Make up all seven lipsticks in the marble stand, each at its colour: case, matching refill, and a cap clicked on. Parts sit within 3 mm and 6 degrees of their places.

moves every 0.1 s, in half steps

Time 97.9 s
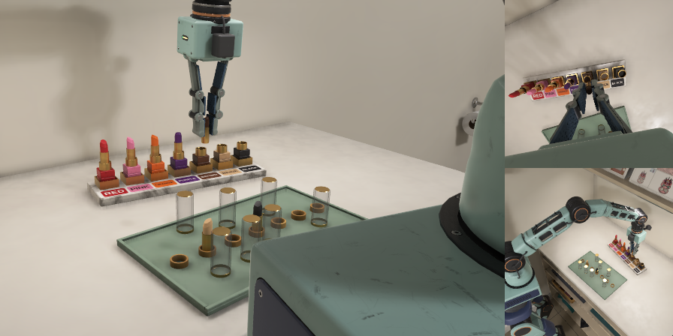C519 R479557464495600506580500560014e511456381

R484506512
R494504506
hold
R500500500
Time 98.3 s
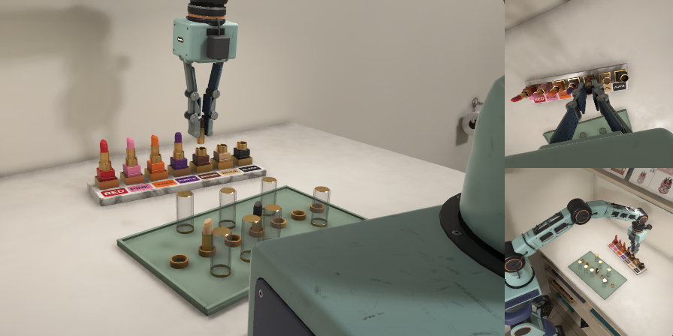C519 R478558465494600507580500560014e510459382

hold
hold
R500504500
R502508500
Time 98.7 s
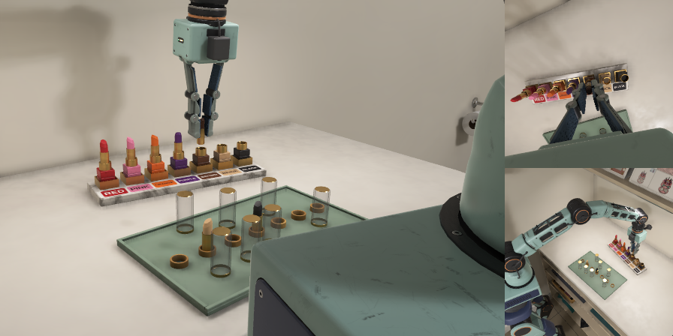C519 R478558465494600507580500560014e511458382

R502514498
R500516498
R500518500
R500516500
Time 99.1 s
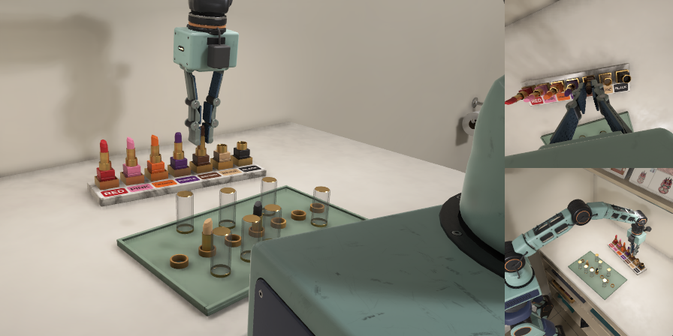C519 R478562465494600507580500560014e510460383

R500512500
R500508500
hold
hold
R500500500500500500507
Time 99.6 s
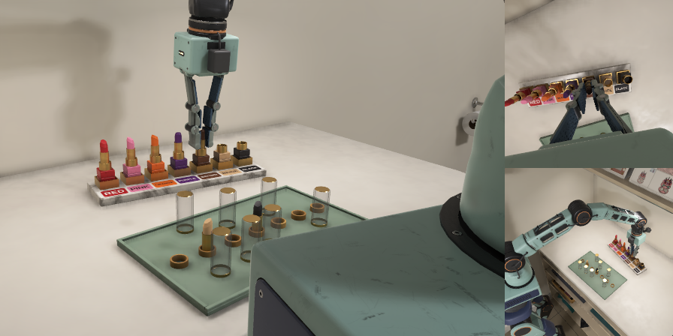C519 R478563465494600507580500560014e510461383

hold
hold
hold
R500496500
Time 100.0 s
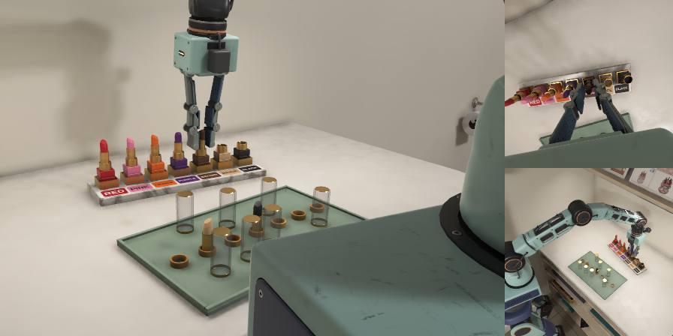C519 R478563465494600507580500560021e510461383

R500476500
R500452498
R500428490
R503418476
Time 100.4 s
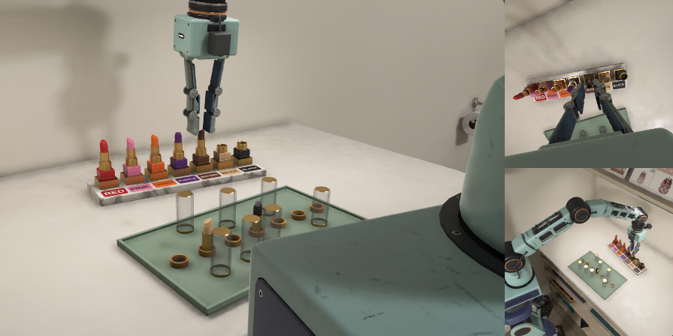C519 R478554464494600507580500560021e511455381

R506436446
R510466418
R511490404
R511502400
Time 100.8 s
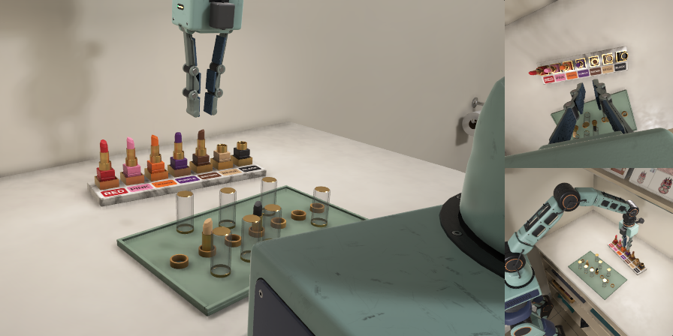C519 R480544451494600508580500560021e513437369

R513510398
R511514400
R511520400
R511522402
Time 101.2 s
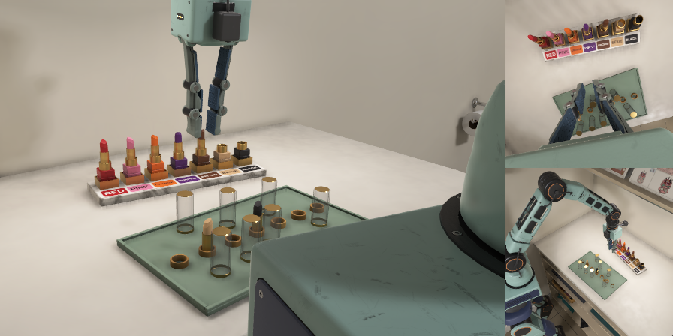C519 R483548426494599508580500560021e515424357

R511524404
R511526402
R511530402
R511530408
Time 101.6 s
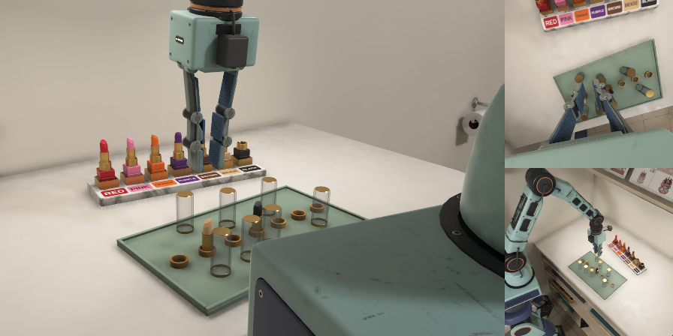C519 R485553405494600508580500560021e517418347

R510530424
R506526442
R503522464
R502514484
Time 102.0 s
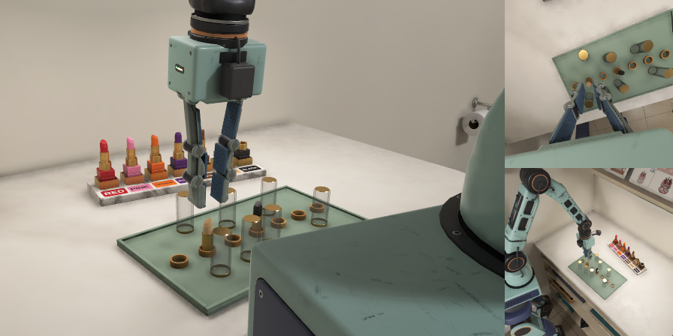C519 R487559391494600508580500560021e516416344

R502506494
hold
R500500500
hold
hold
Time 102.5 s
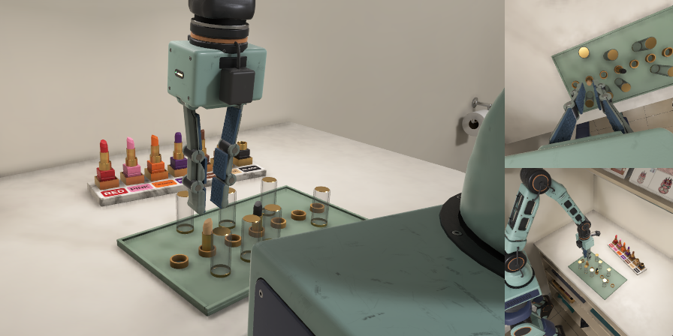C519 R487560391494600507580500560021e516417344

hold
R500510500
R500524500
R500542500
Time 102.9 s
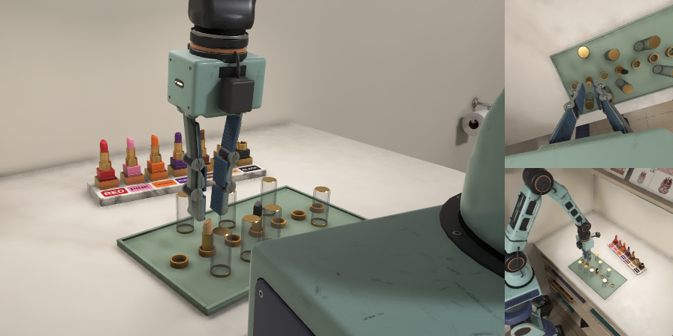C519 R487563391494600507580500560021e515418346

R500550500
R500544500
R500532500
R500518500
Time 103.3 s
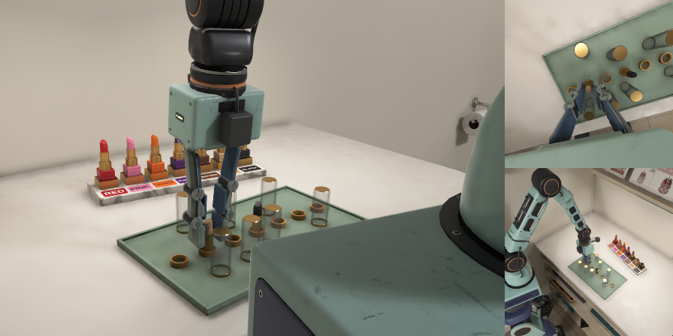C519 R487572391494600507580500560021e511423352

hold
hold
R500500500500500500491
hold
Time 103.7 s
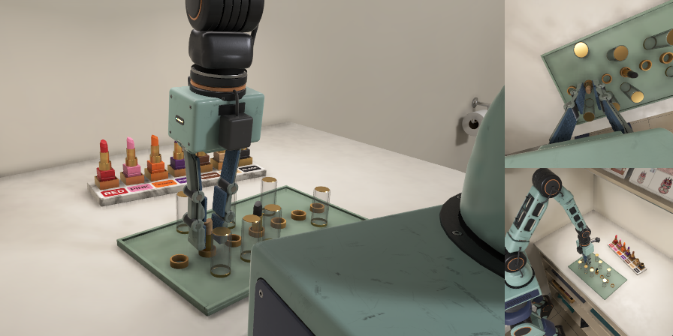C519 R487573391494600507580500560017e511424353

hold
hold
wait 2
R500476504
R500452512
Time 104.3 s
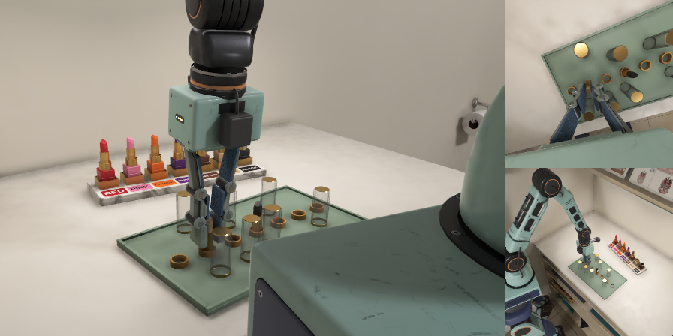C519 R487571391494600507580500560014e512423352

R501440536
R500438564
R500446584e510500506
R501456594
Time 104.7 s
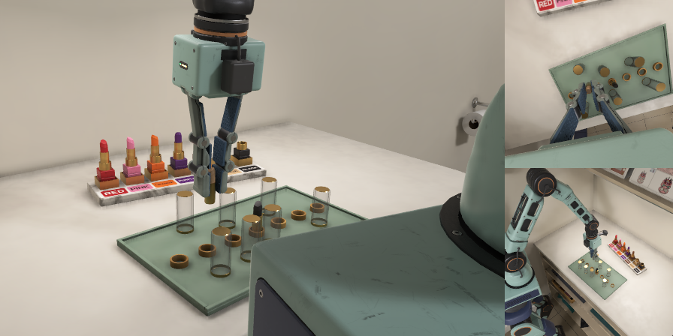C519 R487558403494600507580500560014e516419349

R501464598
R503470600
R503476600
R501482600
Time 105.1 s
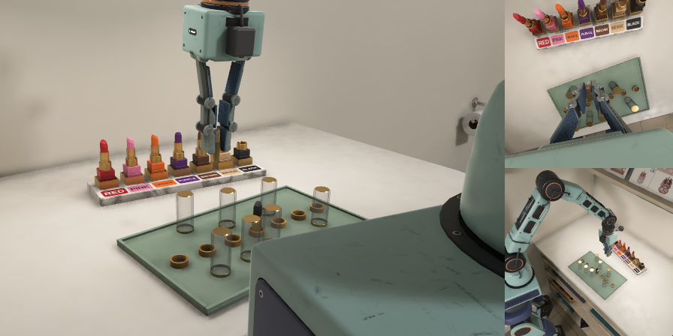C519 R487551425494600506580501560014e516425358

R501486604
R501490602
R501494602
R499500604
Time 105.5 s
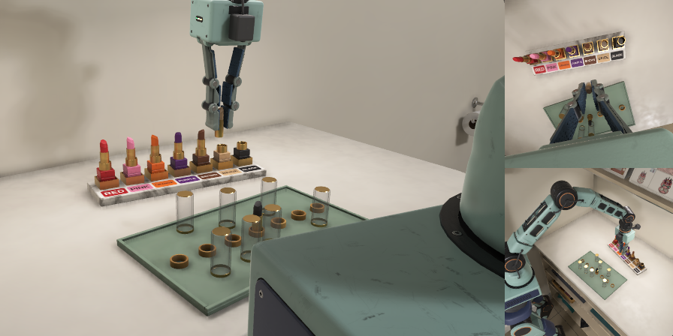C519 R487548447495600506580501560014e516436370

R501512604
R501524598
R500534576
R497538550
